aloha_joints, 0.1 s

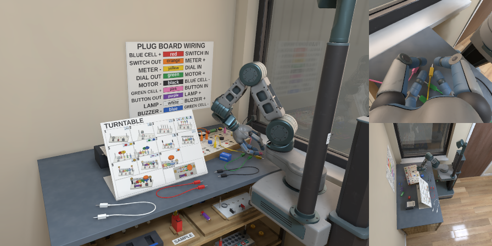R joints 12 -41 26 127 47 68 -104, 385 -88 56, -48 -59 -65, -26 80 -53, 31, tips 0 -25 157, 25 0 158, 0 25 157, -25 0 158. Torso joints 562. Base. Camera -467 866 610, 81 -49 -33, -51 -86 2
[0.204, -0.718, 0.448, 2.217, 0.822, 1.182, -1.822, 0.19, 0.000, -0.025, 0.157, 0.025, 0.000, 0.158, 0.000, 0.025, 0.157, -0.025, 0.000, 0.158, 0.562, 0.000, 0.000, 0.000]

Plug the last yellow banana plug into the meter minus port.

[0.205, -0.715, 0.453, 2.222, 0.801, 1.172, -1.799, 0.19, 0.000, -0.025, 0.158, 0.026, 0.000, 0.158, 0.000, 0.026, 0.157, -0.025, 0.000, 0.158, 0.562, 0.000, 0.000, 0.000]
